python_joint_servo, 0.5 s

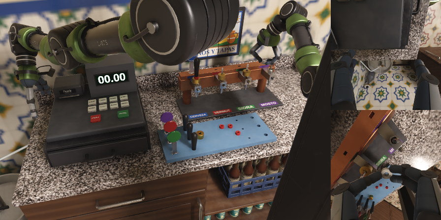R joints 14 28 86 35 -93 124, 654 -300 1135, 1 -2 -100, -65 -76 1, 14, tips 0 -16 129, 12 15 130, -12 15 130. L joints 35 63 24 -28 -116 -48, 580 627 1149, 0 0 -100, -99 12 0, 126, tips 0 75 145, 12 -74 147, -12 -74 147. Torso joints 825. Base. Camera -289 327 1687, 79 -15 -60, -21 -98 -4
right.servo_j([0.245, 0.491, 1.505, 0.603, -1.618, 2.173])
right.gripper.move(0.014)
right.move_thumb(0.000, -0.016, 0.129)
right.move_index(0.012, 0.015, 0.130)
right.move_middle(-0.012, 0.015, 0.130)
left.servo_j([0.612, 1.101, 0.419, -0.497, -2.022, -0.837])
left.gripper.move(0.126)
left.move_thumb(0.000, 0.075, 0.145)
left.move_index(0.012, -0.074, 0.147)
left.move_middle(-0.012, -0.074, 0.147)
torso.move(0.825)
base.move(0.000, 0.000, 0.000)

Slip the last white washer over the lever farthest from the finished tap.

right.servo_j([0.337, 0.617, 1.295, 0.647, -1.610, 2.057])
right.gripper.move(0.011)
right.move_thumb(0.000, -0.015, 0.128)
right.move_index(0.012, 0.014, 0.130)
right.move_middle(-0.012, 0.013, 0.130)
left.servo_j([0.612, 1.099, 0.422, -0.498, -2.023, -0.838])
